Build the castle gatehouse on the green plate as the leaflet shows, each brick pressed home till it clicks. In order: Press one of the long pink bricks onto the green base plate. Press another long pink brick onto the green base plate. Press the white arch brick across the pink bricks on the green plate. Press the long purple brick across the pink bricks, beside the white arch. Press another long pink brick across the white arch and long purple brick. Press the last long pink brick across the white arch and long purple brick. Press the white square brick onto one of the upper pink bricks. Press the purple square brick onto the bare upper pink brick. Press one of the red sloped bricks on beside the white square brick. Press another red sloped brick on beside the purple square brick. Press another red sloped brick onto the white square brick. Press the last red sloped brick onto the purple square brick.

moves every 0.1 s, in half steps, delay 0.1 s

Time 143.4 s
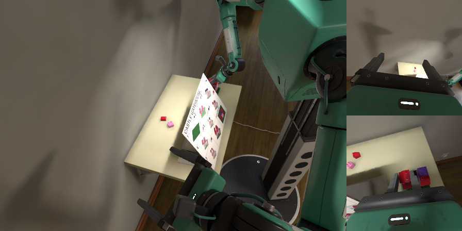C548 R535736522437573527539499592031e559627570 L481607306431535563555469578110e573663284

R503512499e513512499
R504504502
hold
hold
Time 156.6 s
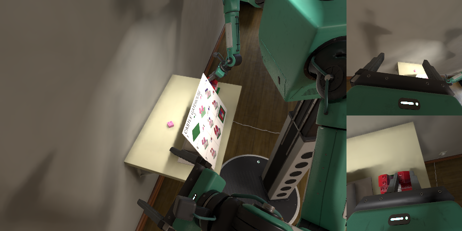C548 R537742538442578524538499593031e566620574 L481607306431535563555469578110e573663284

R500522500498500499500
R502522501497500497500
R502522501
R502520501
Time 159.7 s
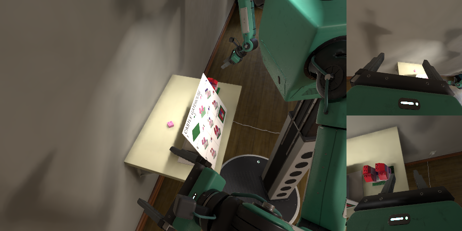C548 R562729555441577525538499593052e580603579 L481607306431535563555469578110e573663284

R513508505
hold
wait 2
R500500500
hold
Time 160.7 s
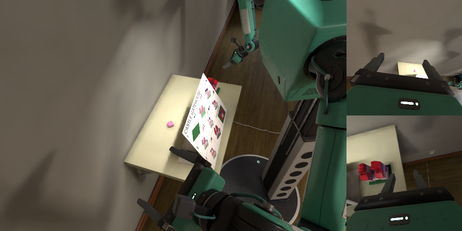C548 R564731557442577525538499592052e579604579 L481607306431535563555469578110e573663284

hold
hold
hold
hold
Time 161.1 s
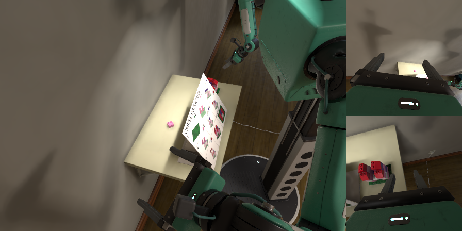C548 R564731557442577525538499592052e579604579 L481607306431535563555469578110e573663284

done
